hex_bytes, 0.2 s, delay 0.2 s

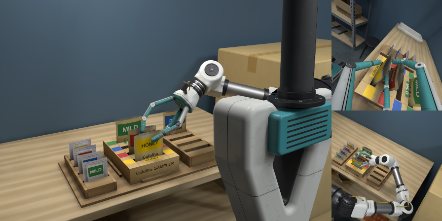R -50 408 915, -68 56 -47, -55 2 83, 39, tips 0 -26 199, 23 13 199, -22 13 199. Camera 538, 0 33 94, 100 0 0

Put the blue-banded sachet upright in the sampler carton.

77D93764E7DE80C80AC6C800800800800800800800800800
